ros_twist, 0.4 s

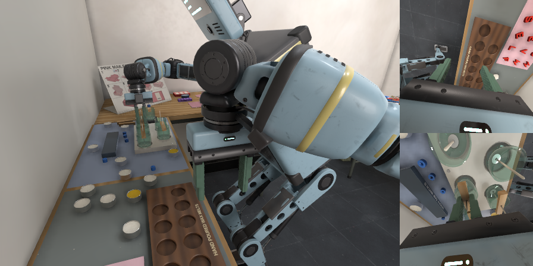R 463 -241 83, 0 26 -97, -100 -1 0, 15. L 344 390 164, 0 0 -100, 100 -1 0, 70. Base. Camera 467 688 408, -25 -88 -40, -96 28 -2

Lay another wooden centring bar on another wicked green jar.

right_twist: {linear: {x: 0.000, y: 0.000, z: -0.009}, angular: {x: 0.00, y: 0.00, z: 0.00}}
right_gripper: {position: 0.007}
left_twist: {linear: {x: 0.000, y: 0.000, z: 0.000}, angular: {x: 0.00, y: 0.00, z: 0.00}}
left_gripper: {position: 0.070}
cmd_vel: {linear: {x: 0.000, y: 0.000}, angular: {z: 0.000}}
